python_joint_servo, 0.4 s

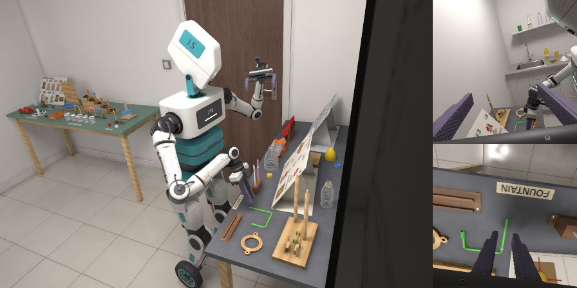R joints 44 31 -67 122 -144 97 -116, 413 -87 66, 34 6 -94, -17 99 0, 28. L joints 14 49 56 130 -49 87 -16, 289 254 515, 44 -89 -10, -89 -43 -12, 128. Torso joints 387. Base. Camera 1021 -1060 987, -56 69 -47, 80 59 -9
right.servo_j([0.771, 0.538, -1.163, 2.124, -2.509, 1.701, -2.025])
right.gripper.move(0.028)
left.servo_j([0.245, 0.861, 0.971, 2.266, -0.850, 1.517, -0.271])
left.gripper.move(0.128)
torso.move(0.387)
base.move(0.000, 0.000, 0.000)

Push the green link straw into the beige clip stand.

right.servo_j([0.753, 0.533, -1.193, 2.063, -2.544, 1.636, -2.040])
